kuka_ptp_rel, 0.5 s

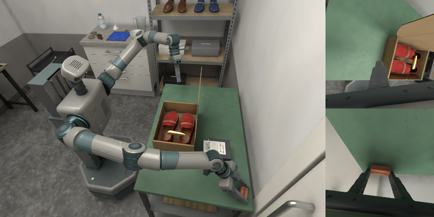R joints 101 17 -121 35 -85 46 36, 991 -333 21, 65 -15 -74, 22 97 0, 59. L joints 131 57 -110 99 -55 76 -115, 597 282 191, 20 -43 -88, 37 -80 47, 0. Torso joints 462. Base. Camera 726 -698 929, -18 68 -71, 98 19 -7

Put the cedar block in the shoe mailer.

R: PTP_REL {A1 7.23, A2 16.31, A3 6.94, A4 19.57, A5 5.94, A6 1.44, A7 -23.52}
R: GRIP(48.9)
L: PTP_REL {A1 -0.04, A2 -0.06, A3 -0.01, A4 -0.10, A5 0.02, A6 0.01, A7 -0.05}
